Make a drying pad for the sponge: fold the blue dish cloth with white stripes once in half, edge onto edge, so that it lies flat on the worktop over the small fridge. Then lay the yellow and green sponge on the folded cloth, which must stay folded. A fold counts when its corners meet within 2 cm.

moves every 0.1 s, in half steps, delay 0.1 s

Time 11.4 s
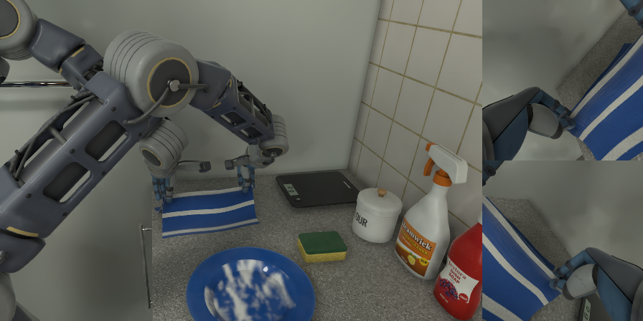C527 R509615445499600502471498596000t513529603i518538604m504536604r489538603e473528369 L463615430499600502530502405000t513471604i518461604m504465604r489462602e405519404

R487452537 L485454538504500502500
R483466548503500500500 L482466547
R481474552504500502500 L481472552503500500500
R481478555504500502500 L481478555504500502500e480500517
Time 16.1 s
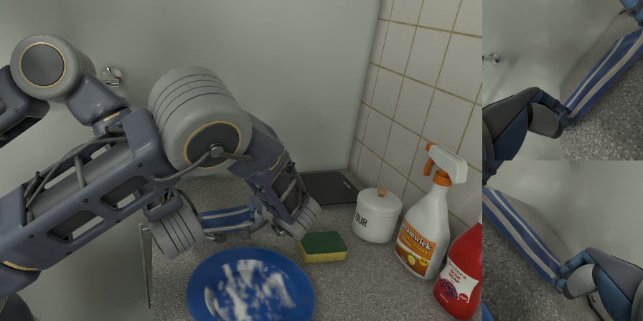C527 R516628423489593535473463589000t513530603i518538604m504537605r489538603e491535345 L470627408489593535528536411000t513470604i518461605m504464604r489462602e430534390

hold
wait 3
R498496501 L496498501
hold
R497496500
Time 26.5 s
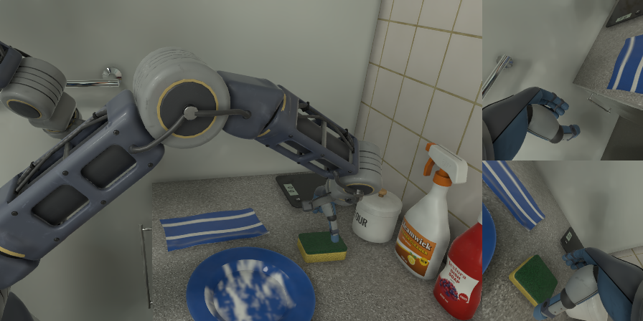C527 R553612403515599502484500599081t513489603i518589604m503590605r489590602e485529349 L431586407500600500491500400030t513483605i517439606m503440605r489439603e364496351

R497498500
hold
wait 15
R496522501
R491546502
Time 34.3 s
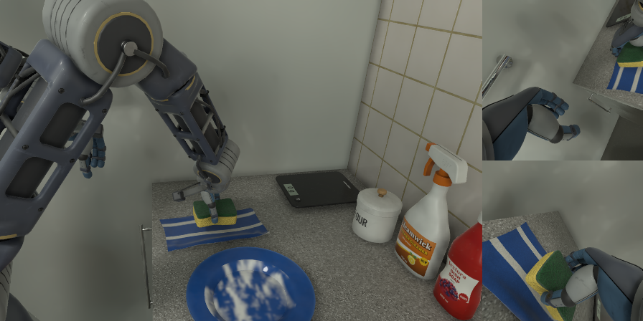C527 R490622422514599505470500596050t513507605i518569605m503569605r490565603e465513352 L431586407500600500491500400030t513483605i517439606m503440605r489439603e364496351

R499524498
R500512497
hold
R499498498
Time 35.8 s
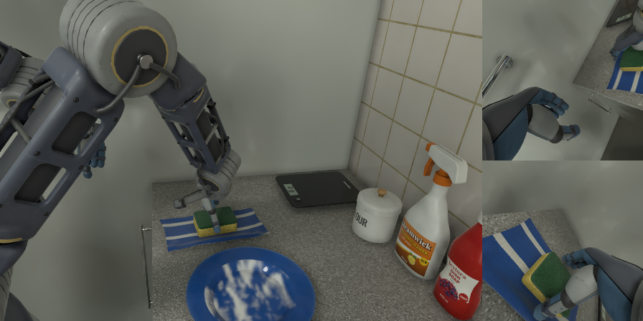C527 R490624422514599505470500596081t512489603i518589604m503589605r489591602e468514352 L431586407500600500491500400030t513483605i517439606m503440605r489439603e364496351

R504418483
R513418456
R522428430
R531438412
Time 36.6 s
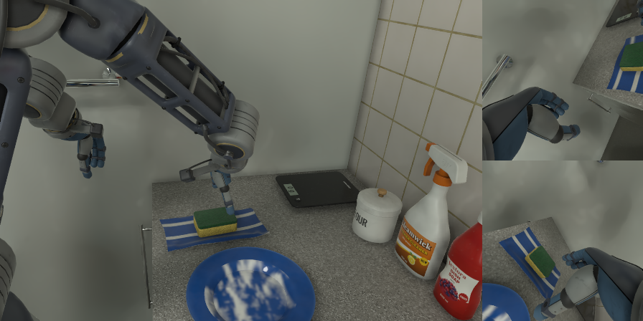C527 R498596400514599505470499596081t512489603i518589604m503590605r489591602e448501338 L431586407500600500491500400030t513483605i517439606m503440605r489439603e364496351

hold
hold
hold
R499498498
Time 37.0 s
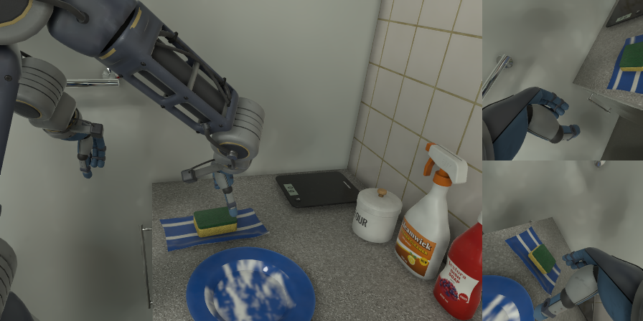C527 R499594396514599505470500596081t512489603i518589604m503590605r489591602e446501337 L431586407500600500491500400030t513483605i517439606m503440605r489439603e364496351

hold
R500498497
hold
hold
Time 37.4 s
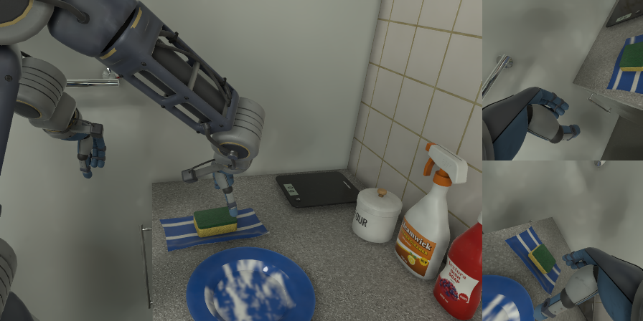C527 R499594396514599505470500596081t512489603i518589604m503590605r489591602e447501337 L431586407500600500491500400030t513483605i517439606m503440605r489439603e364496351

hold
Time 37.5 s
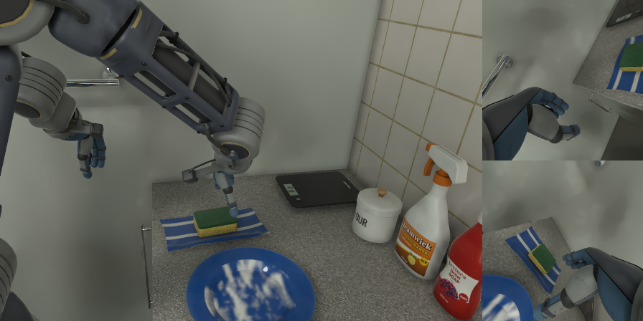C527 R499594396514599505470500596081t512489603i518589604m503590605r489591602e447501337 L431586407500600500491500400030t513483605i517439606m503440605r489439603e364496351

hold
hold
hold
hold
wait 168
done
